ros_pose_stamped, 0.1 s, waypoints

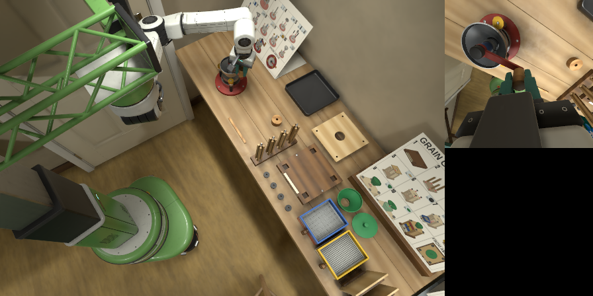R 774 83 194, 0 4 -100, 53 -85 -4, 24. Base. Camera 295 -491 1203, 19 32 -93, 80 -60 -4
pose: {position: {x: 0.7744, y: 0.0828, z: 0.1941}, orientation: {x: -0.961, y: -0.277, z: -0.008, w: 0.021}}
gripper: {position: 0.0240}
base: {forward: 0.0000, left: 0.0000, turn_left: 0.000}

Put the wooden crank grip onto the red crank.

pose: {position: {x: 0.7740, y: 0.0827, z: 0.1893}, orientation: {x: -0.961, y: -0.277, z: -0.008, w: 0.021}}
gripper: {position: 0.0000}
base: {forward: 0.0000, left: 0.0003, turn_left: 0.001}
